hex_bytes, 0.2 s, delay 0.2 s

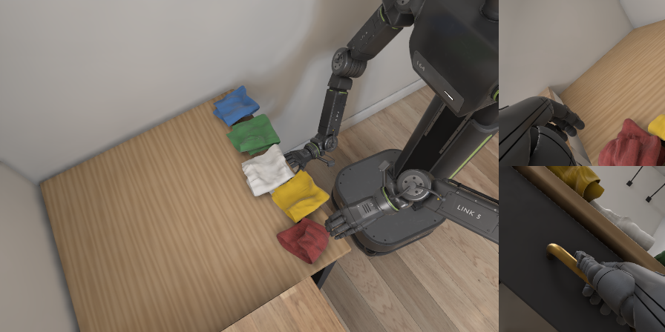R 40 1121 578, -68 54 -50, -44 -84 -32, 0, tips 54 80 67, 20 68 88, 4 71 93, -11 66 89, -27 60 78. L 160 826 291, -25 97 0, 90 24 35, 68, tips 12 1 105, 18 -79 105, 3 -80 105, -11 -80 102, -23 -80 90. Base. Camera 1802, -8 87 48, 100 9 0

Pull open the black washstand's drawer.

80D7AC76F800800800FFF8008008008008008008008008008008008008027F27FD8018057FB800800800272800800800800800800800800800800800800800800800800800800
